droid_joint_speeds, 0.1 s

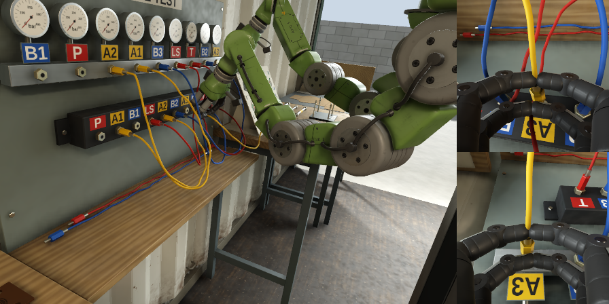R joints 18 29 68 44 137 142 19, 658 -332 352, 52 5 -85, -9 100 0, 0, tips 18 -10 130, 18 3 130, -18 5 133, -18 -5 133. L joints -31 30 30 71 134 121 71, 639 -118 213, 51 -21 -83, 16 98 -15, 0, tips 18 10 130, 18 -4 131, -18 -6 133, -18 5 133. Torso joints 662. Base. Camera 176 708 452, 37 -86 -36, -90 -43 10

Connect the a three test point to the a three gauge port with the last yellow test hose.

[-0.01, 0.11, -0.10, -0.04, 0.04, -0.06, 0.04, 1.00, 0.000, 0.000, 0.000, 0.000, 0.000, 0.000, 0.000, 0.000, 0.000, 0.000, 0.000, 0.000, 0.04, 0.11, -0.07, -0.10, 0.08, -0.10, 0.03, 1.00, 0.000, 0.000, 0.000, 0.000, 0.000, 0.000, 0.000, 0.000, 0.000, 0.000, 0.000, 0.000, 0.001, 0.000, 0.000, 0.00]
